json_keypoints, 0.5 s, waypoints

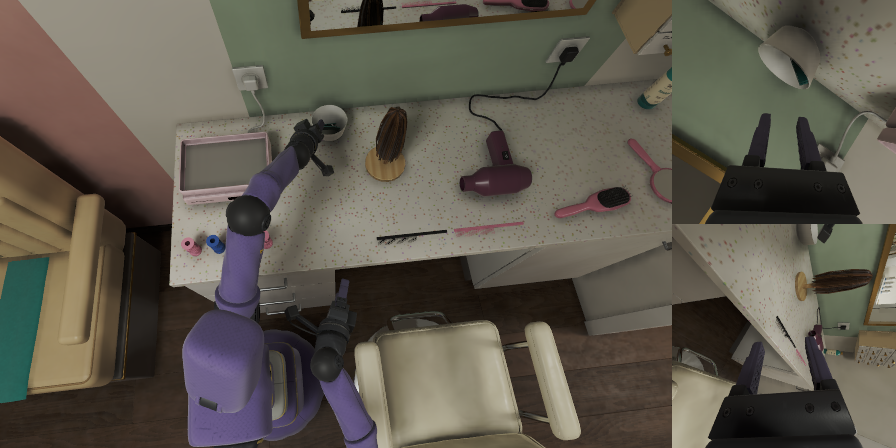R 303 186 138, 27 86 -43, 25 37 89, 47. L 281 639 140, 28 79 -54, -88 -2 -48, 30. Camera 272 21 1018, 4 35 -93, 99 -11 0
{"right": {"points": [270.1, 83.1, 189.5, 294.4, 173.8, 107.6, 310.9, 198.8, 167.5]}, "left": {"points": [247.7, 543.3, 204.5, 259.6, 638.1, 127.8, 303.1, 639.0, 151.7]}}

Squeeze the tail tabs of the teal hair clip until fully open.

{"right": {"points": [269.3, 83.8, 189.5, 293.8, 174.6, 107.8, 310.4, 199.4, 167.6]}, "left": {"points": [233.9, 524.8, 222.3, 245.4, 619.6, 145.5, 288.9, 620.6, 169.2]}}
